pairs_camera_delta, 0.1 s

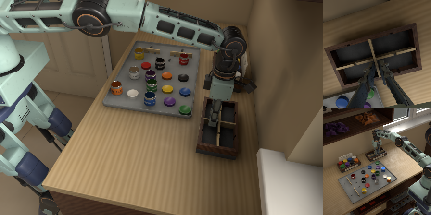R 174 38 817, -2 73 68, -22 66 -72, 16. Base. Camera 637, 3 -73 -69

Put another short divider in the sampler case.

position x=+1 y=-19 z=-15 rotation rx=+0.0 ry=+0.1 rz=-0.1 | base forward=+0 left=+0 turn_left=+0.0
